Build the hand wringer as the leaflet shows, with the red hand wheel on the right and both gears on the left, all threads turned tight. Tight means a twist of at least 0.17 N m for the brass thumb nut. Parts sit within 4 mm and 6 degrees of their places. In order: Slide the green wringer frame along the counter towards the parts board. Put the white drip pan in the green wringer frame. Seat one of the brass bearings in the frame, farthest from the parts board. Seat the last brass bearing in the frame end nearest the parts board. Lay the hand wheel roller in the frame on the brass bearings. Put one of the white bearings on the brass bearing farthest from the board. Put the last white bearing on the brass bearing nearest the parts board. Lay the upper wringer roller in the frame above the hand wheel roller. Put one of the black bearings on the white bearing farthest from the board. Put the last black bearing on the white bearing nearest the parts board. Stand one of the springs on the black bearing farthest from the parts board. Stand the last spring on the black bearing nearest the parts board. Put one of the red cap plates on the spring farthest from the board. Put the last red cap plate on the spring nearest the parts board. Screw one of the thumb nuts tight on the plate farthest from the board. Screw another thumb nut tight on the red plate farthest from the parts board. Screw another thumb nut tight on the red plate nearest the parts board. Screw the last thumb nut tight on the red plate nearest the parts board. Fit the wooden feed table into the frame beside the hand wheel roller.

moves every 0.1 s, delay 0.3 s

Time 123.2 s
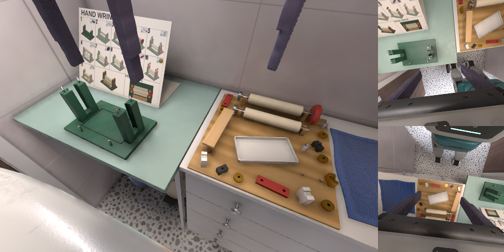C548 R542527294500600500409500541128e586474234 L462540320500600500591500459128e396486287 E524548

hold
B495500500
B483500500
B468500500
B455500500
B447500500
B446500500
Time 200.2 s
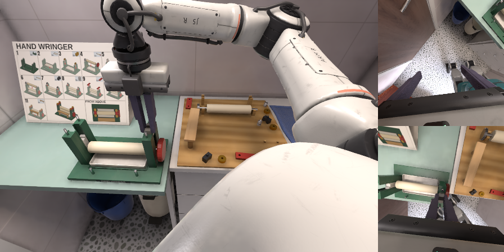C542 R473579334500600500600500496015e546523347 L403542221500600500567500574128e415488147 E452542

hold
hold
hold
hold
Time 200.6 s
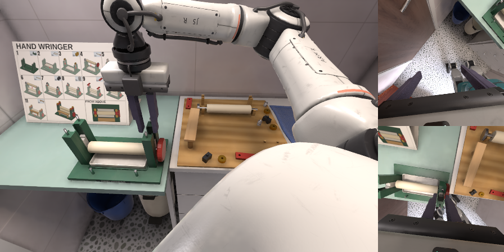C542 R473579334500600500600500497026e546523347 L403542221500600500567500574128e415488148 E452542

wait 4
R500491500e500493499
R501482501500500499524
R505479505500497499500
R510481509500493500500
R520489518500488500500
R529496525500483500500
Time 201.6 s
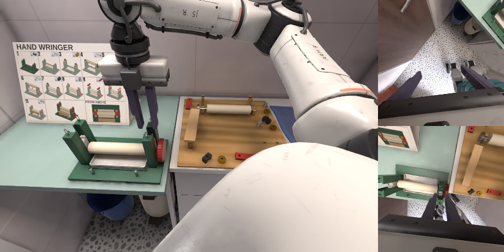C542 R473574334501600500600499497028e545521347 L403542221500600500567500574128e415488147 E452542

R534500529500480500500
R536500531500478500500
R536501531500477500500
R536503531501477500500
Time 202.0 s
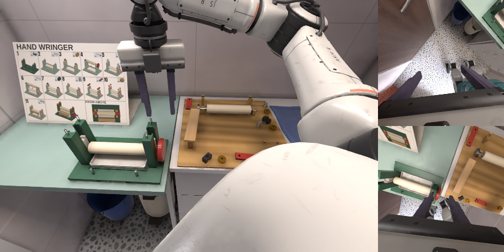C542 R483570343500600500598500518050e553522347 L403542221500600500567500574128e415488147 E452542

R535506531501477500500
R535509531500477499500
R535511530500477499500
R534514529501477500500
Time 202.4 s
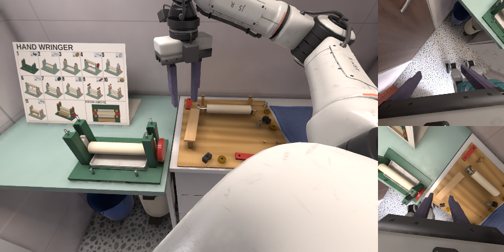C542 R498571356500600500587500550050e567527345 L403542221500600500567500574128e415488147 E452542

R533517529501477500500
R533519528500477499500
R532522528500478499500
R531524528501478500500
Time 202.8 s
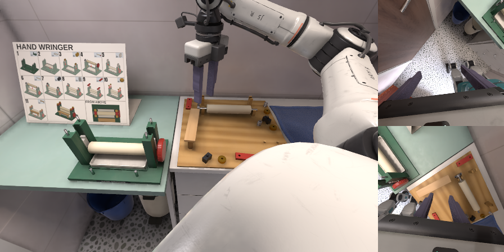C542 R513576369500600500565500576050e577531341 L403542221500600500567500574128e415488147 E452542

R532524527501477500500
R532523527500477500500
R528522525500479500500
R524519521501482500500
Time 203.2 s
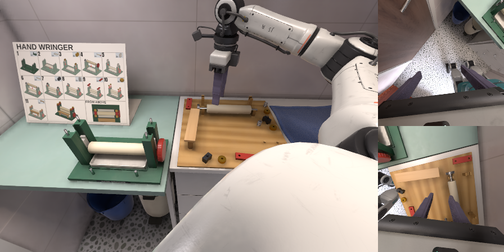C542 R527586382500600500536500593050e584535338 L403542221500600500567500574128e415488147 E452542

R516515514501488500500
R509511508501494500500
R504506503
R501502501
